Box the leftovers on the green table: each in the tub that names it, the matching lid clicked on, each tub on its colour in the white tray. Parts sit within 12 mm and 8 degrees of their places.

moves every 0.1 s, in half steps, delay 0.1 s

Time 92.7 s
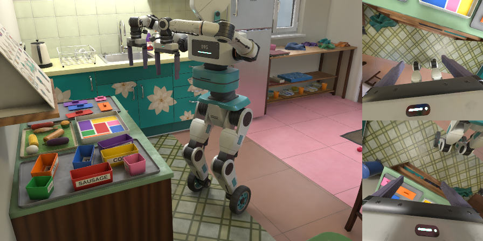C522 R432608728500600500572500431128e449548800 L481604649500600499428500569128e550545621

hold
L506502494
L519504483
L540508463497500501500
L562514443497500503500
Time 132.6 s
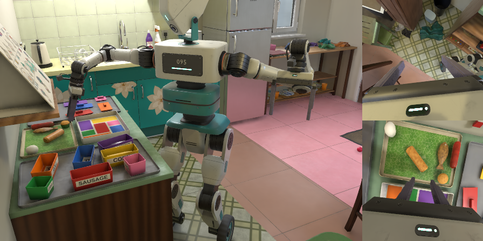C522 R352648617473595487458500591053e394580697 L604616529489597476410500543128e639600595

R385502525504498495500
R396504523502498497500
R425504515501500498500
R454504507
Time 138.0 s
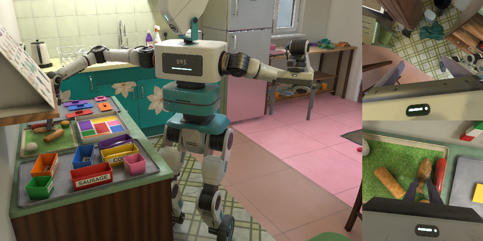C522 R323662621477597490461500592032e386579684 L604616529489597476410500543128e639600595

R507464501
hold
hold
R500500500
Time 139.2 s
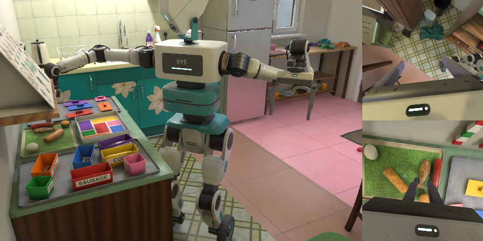C522 R325652621479597492464500593043e387579685 L604616529489597476410500543128e639600595

R500490500503514492500
R500492500502510494500
R502496501500506497500
hold
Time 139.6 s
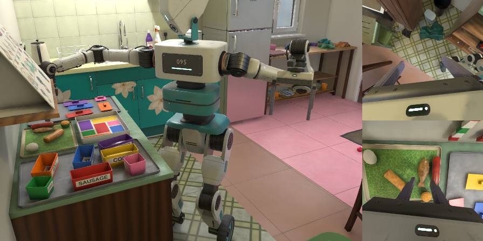C522 R325650621483598495473500596052e385579681 L604616529489597476410500543128e639600595

R500500500
hold
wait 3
R500514500
R498528499
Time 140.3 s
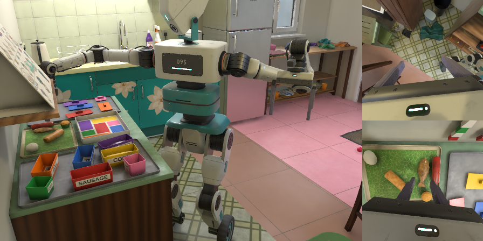C522 R325650621483598495474500596052e385579681 L604616529489597476410500543128e639600595

R496536499500498500500
R494540498
R493550499
R491552498500500500497
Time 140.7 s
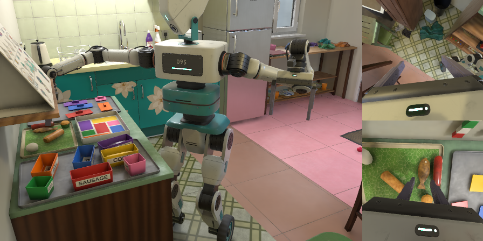C522 R324657621483598495473500596052e384579680 L604616529489597476410500543128e639600595

R494540498
R497522498
R498508499500500500496
hold
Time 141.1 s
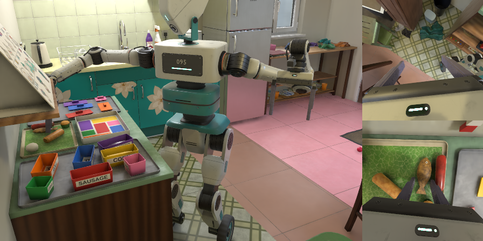C522 R323666620483598495473500596052e383580677 L604616529489597476410500543128e639600595

R500500500500500500497
R500500500
R500500500500500500497
hold
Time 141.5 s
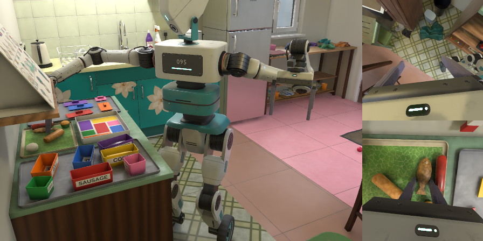C522 R323666620484599495473500596045e383580677 L604616529489597476410500543128e639600595

R502500501500500500497
hold
R499500502500500500497
hold
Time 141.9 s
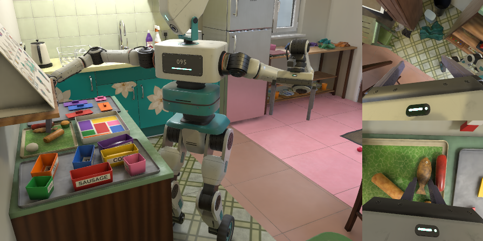C522 R323666620484599495473500596039e383580677 L604616529489597476410500543128e639600595

hold
R501500498500500500497
hold
R500500500
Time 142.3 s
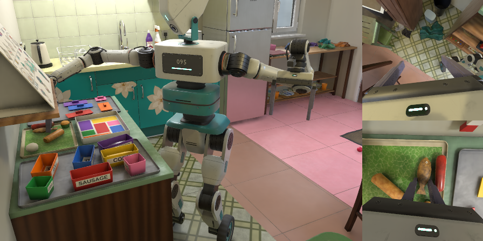C522 R323666621484599495473500596036e383580677 L604616529489597476410500543128e639600595

hold
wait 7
R500484500
R502462501
R509434502500498500500
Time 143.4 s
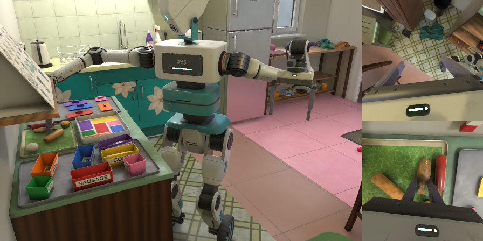C522 R323665621484599495473500596036e383580677 L604616529489597476410500543128e639600595

R522416502502494501500
R555418507502482501500
R587430512500470500500
R607442512501466498500e537504567
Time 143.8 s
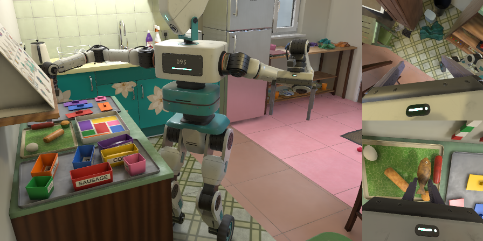C522 R329649621483598495466499594036e386578684 L604616529489597476410500543128e639600595

R618456508501466498500e536508555
R622468499502464497500e534510544
R624476487502462497500e524506528
R621488467502458497500e507502508
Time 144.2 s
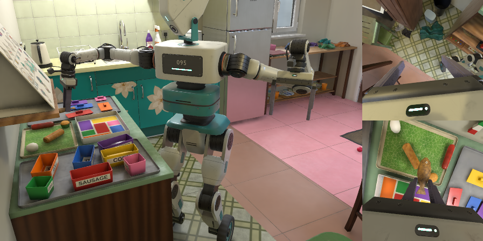C522 R353639623485598491444499583036e395580697 L604616529489597476410500543128e639601594

R614496447502456497500e486498482
R600502423502454497500
R583504402502454497500
R567504390502458497500
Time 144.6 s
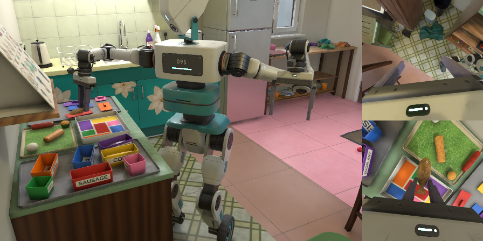C522 R377637612488599489420497560036e392579694 L604616529489597476410500543128e639600595

R554500385501460496500
R546498381500462497500
R542498381500464497500
R539498381501464498500
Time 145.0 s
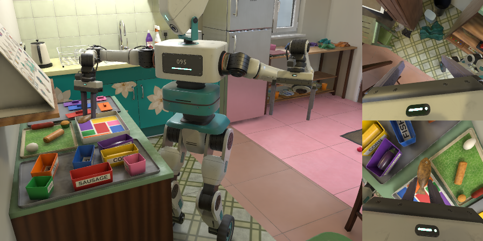C522 R390637587494599488406498533036e381577669 L604616529489597476410500543128e639600595

R539498381500464500500e493488375
R542500381498464499500
R542498383498464499500
R542500391500466497500
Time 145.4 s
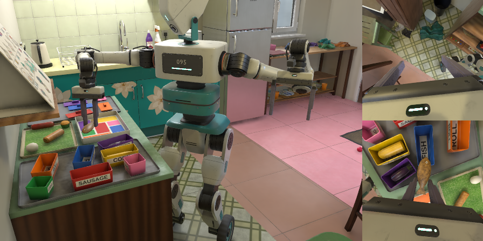C522 R399637561498599488400499506036e378575641 L604616529489597476410500543128e639600595

R537500403498472499500
R525500431497484500500
R512500459499494502500
R502500481
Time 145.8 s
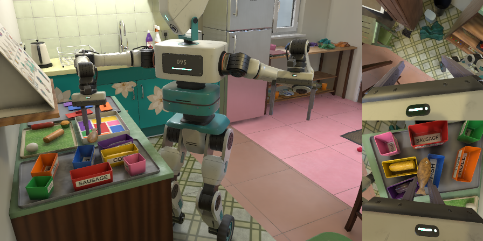C522 R407637541502599489401500486036e384575621 L604616529489597476410500543128e639600595

hold
hold
R500498500498500499500
hold
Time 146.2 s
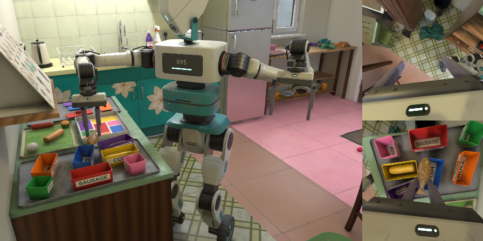C522 R407637539501599488401500485036e385575618 L604616529489597476410500543128e639600595

hold
hold
R488514499
R475528496
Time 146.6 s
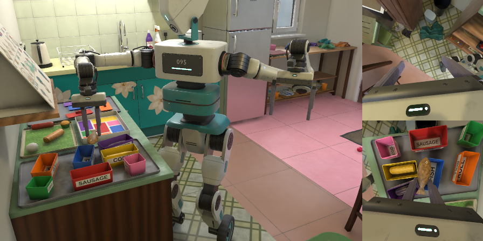C522 R407637538502599488401500485036e384575618 L604616529489597476410500543128e639600595

R461548495
R452560493
R459562494
R472560496
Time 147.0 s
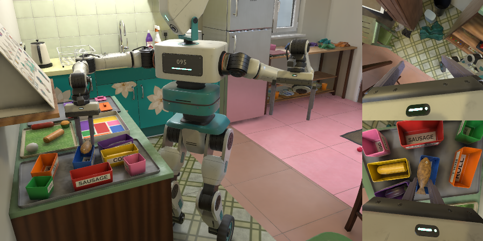C522 R398648537502599488401501485036e384580619 L604616529489596476410500543128e639600595

R487556497
R496550499
R500536500
R500524500499500502505
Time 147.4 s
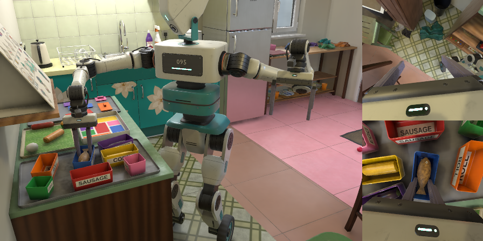C522 R396660537502599488401500485036e384585619 L604616529489597476410500543128e639600595

R500512500
R502504501500500500500
hold
hold
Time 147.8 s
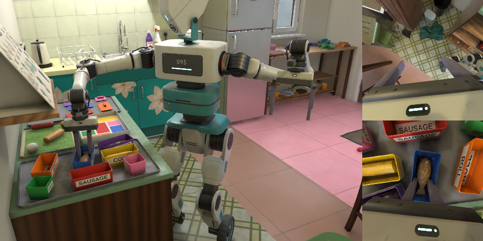C522 R396662537502599488401500485036e385586619 L604616529489597476410500543128e639600595

hold
hold
hold
hold
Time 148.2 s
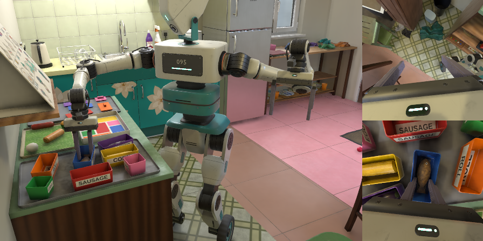C522 R396662537502599488401500485040e384586619 L604616529489597476410500543128e639600595

hold
R498500499500500500497
hold
hold
R502500501500500500508
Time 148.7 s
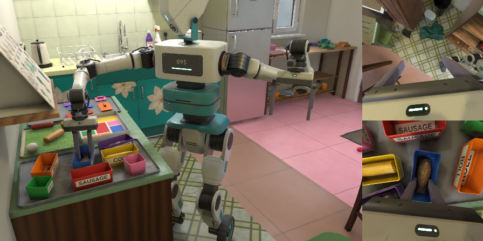C522 R396662537502599488401500485040e385586619 L604616529489597476410500543128e639600595

hold
R500500500
hold
hold
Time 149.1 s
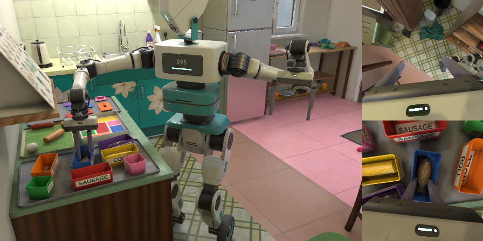C522 R396662537502599488401500485038e385586619 L604616529489597476410500543128e639600595

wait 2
R500484500e500488497
R500466500e498480499
R500450500e496474505
R498444509500502500500
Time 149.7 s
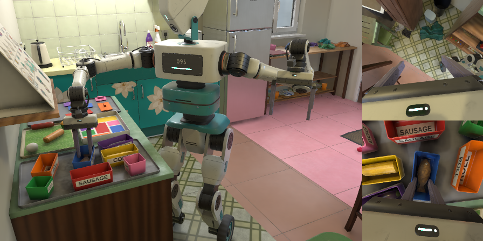C522 R396658537502599488401500485038e384584619 L604616529489596476410500543128e639600595

R491450541499514504500
R484462579498528506505
R477482606497534508500
R474496616497536508500
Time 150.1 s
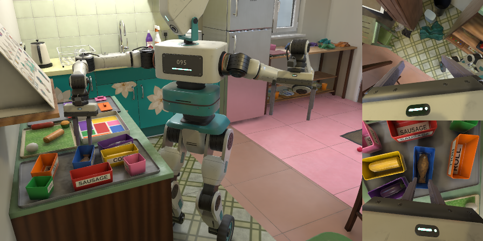C522 R394648546498599487400497496038e381579628 L604616529489597476410500543128e639601595

R471502619497536508500
R466504620497536508500
R460504618494536508500
R454502616492536507500
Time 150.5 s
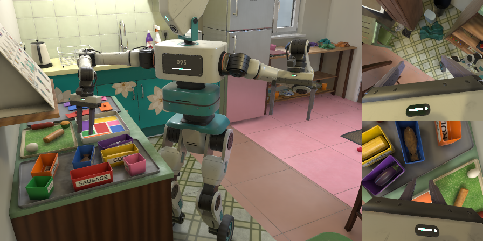C522 R387647571487598485403491523043e378579654 L604616529489597476410500543128e639601595

R446500612492538507500
R441500609491538508500
R434500605491538508500
R426498599490536507500
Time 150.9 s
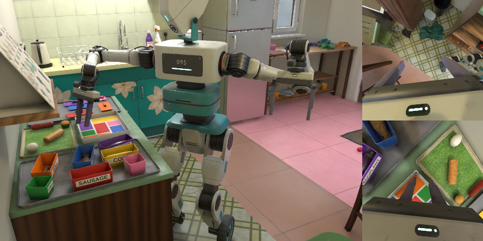C522 R376648596477596483414489550043e386579682 L604616529489597476410500543128e639601595

R415500591488536509500e556498584
R405500583487536507500e551502565
R398500570487534507500e539502545
R389500558487532507500e522502524
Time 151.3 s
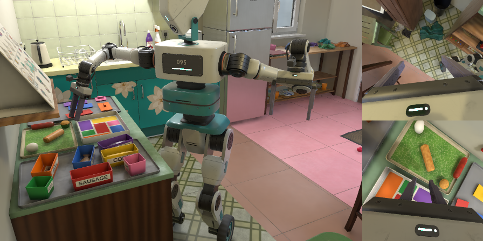C522 R358647616467593481432490573043e398578701 L604616529489596476410500543128e639601595

R384500549487530507500e507504510
R383500544487528507500e498504499
R389500538488524506500e495506491
R403500534489520504500e489504489
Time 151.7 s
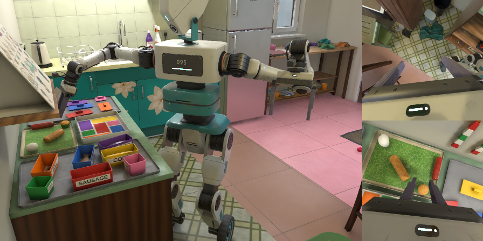C522 R333648628458589480451496587043e401579704 L604616529489597476410500543128e639601595

R432500523492512504500e490502490
R460502512e493502492
R482500504
hold
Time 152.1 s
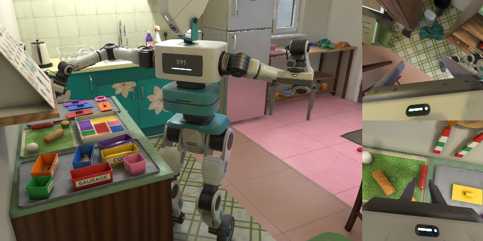C522 R317648634455587480460501592043e399580702 L604616529489596476410500543128e639601595

hold
hold
R500500500500502500500
hold
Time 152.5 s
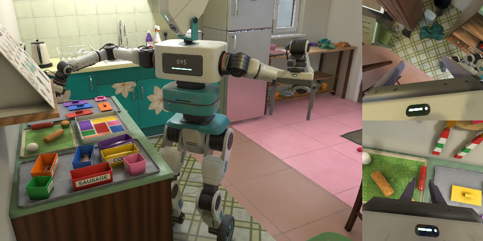C522 R317648634454587480459500591043e399580702 L604616529489597476410500543128e639600595

hold
R495512496
R491526495
R486536495
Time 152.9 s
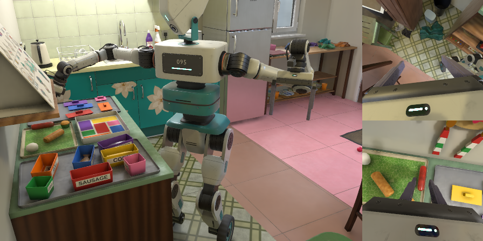C522 R316649633454587480460500592043e398580701 L604616529489596476410500543128e639600595

R485542493
R479548491
R476548489502500501497
R482536491502500501496
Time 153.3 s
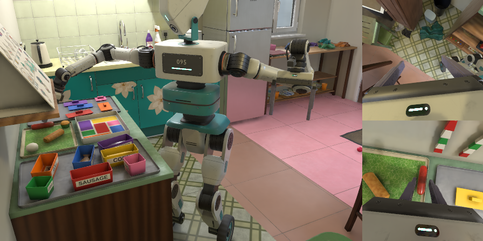C522 R313658632454587480460500592043e394579697 L604616529489596476410500543128e639600595

R488520496
R496508499500500500497
hold
R501500498500500500497
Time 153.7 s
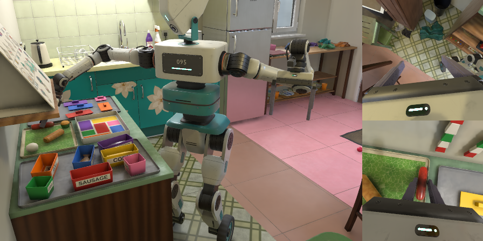C522 R310663631454587481460499592036e392579693 L604616529489596476410500543128e639600595

R500498500
R500498500500500500497
hold
R500500500499500502497
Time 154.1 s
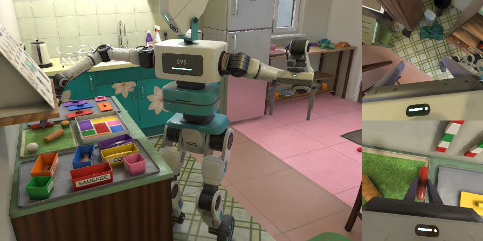C522 R310663631454587481460499592031e392579693 L604616529489597476410500543128e639600595

hold
R500500500
hold
hold
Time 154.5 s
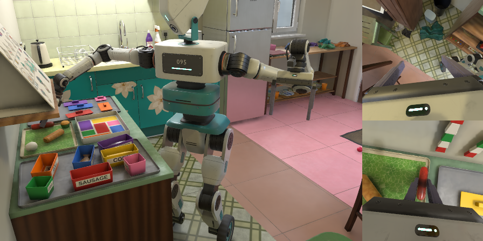C522 R310663631454586480460500592029e392579693 L604616529489597476410500543128e639600595

R500486500
R500468500
R507442498e510506513
R516420495e516506522
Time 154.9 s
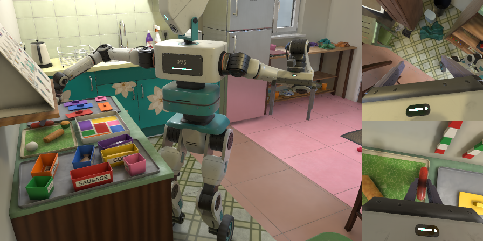C522 R310660631454586480460500592029e392579694 L604616529489597476410500543128e639600595

R548424484e519502525
R582442472501498498500e522500527
R603462461e520502523
R613478456
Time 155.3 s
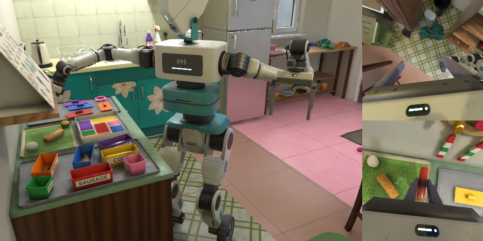C522 R320645627454587480460499592029e397580700 L604616529489597476410500543128e639600595

R613490448500500497500
R612498443
R609500435
R603502428
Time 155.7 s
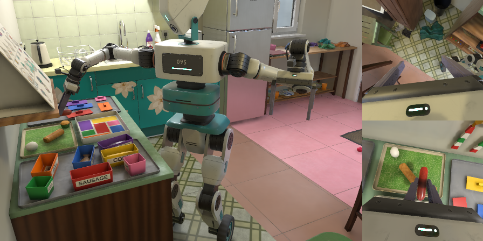C522 R344641616454587480460500592029e398579701 L604616529489597476410500543128e639600595

R595504419
R587502410
R577502403
R569502397500500497500
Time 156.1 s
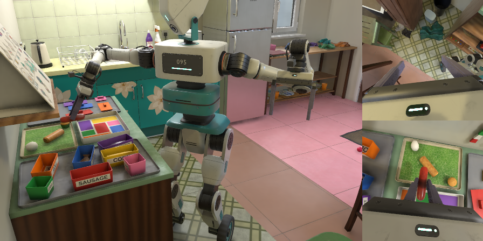C522 R365641599455587480460500592029e388579687 L604616529489597476410500543128e639600595

R560502392e458496364 Le500498500
R556502389500498497500
R550500387
R550502387
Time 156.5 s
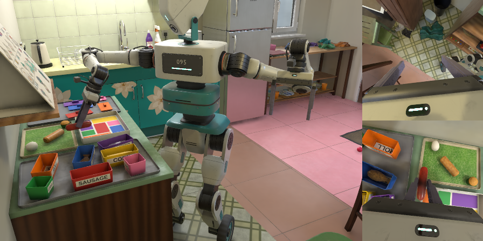C522 R379642576456587480460500591029e379578658 L604616529489597476410500543128e639600595

R548500385
R546498384
R546500384500498500500e536496378
R548502385e545496383
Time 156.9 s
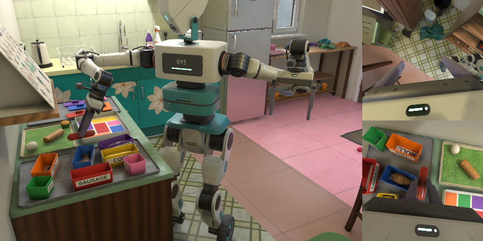C522 R389642551456588481459500591029e381578629 L604616529489597476410500543128e639600595

R548500385498498499500e553500392
R550500387e560504400
R546500391e565502409
R541500401498498499500
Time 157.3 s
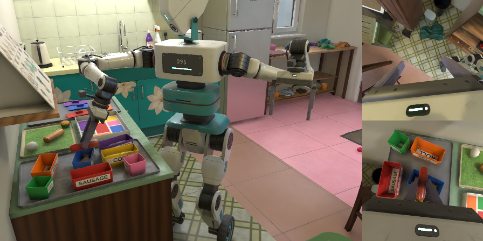C522 R400642526457588481459499591029e392578604 L604616529489597476410500543128e639600595

R530500425
R518500453
R507498478
R502498491
